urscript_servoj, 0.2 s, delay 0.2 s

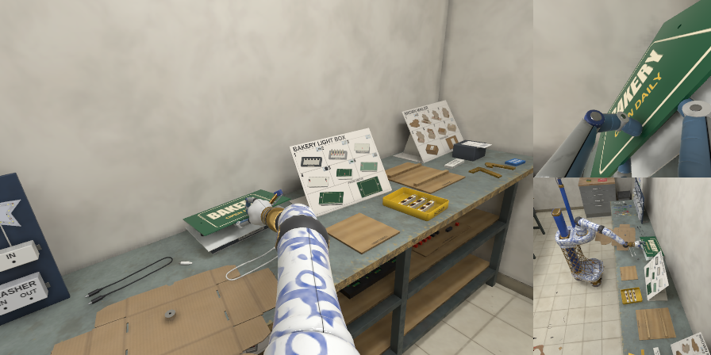R joints 39 85 17 37 103 36 47, 838 -337 120, 99 5 -14, -14 -1 -99, 75, tips 0 19 118, 49 34 147, -47 34 146. Torso joints 586. Base. Camera -31 65 594, 81 -47 -36, -53 -84 -10
servoj([0.6734, 1.4849, 0.2912, 0.6464, 1.8057, 0.6241, 0.8182])
rq_move(120)
set_thumb([0.000, 0.019, 0.118])
set_index([0.049, 0.034, 0.147])
set_middle([-0.047, 0.034, 0.146])
set_torso([0.586])
set_base([0.000, 0.000, 0.0000])

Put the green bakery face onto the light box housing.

servoj([0.6721, 1.5195, 0.2923, 0.6147, 1.8005, 0.6318, 0.8259])
rq_move(148)
set_thumb([0.000, 0.035, 0.079])
set_index([0.039, 0.003, 0.145])
set_middle([-0.034, 0.001, 0.143])
